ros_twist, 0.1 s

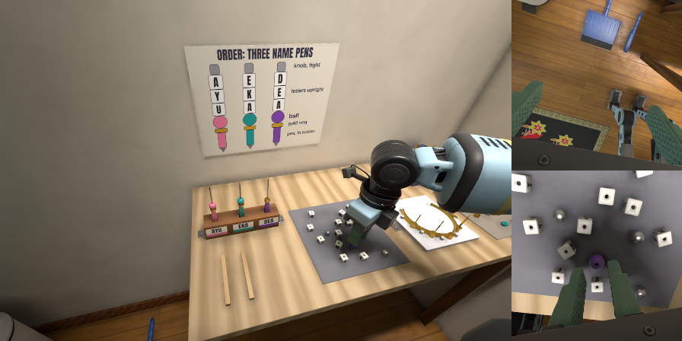R 435 -356 49, 0 1 -100, 26 -96 -1, 25. L 489 381 245, 0 0 -100, 0 -100 0, 110. Base. Head -18 36. Camera 222 -27 465, 77 -25 -59, -31 -95 0

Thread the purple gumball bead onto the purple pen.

right_twist: {linear: {x: -0.001, y: 0.000, z: -0.037}, angular: {x: -0.04, y: 0.02, z: 0.00}}
right_gripper: {position: 0.025}
left_twist: {linear: {x: 0.000, y: 0.000, z: 0.000}, angular: {x: 0.00, y: 0.00, z: 0.00}}
left_gripper: {position: 0.110}
cmd_vel: {linear: {x: 0.000, y: 0.000}, angular: {z: 0.00}}
head: {pan: 0.00, tilt: 0.00}
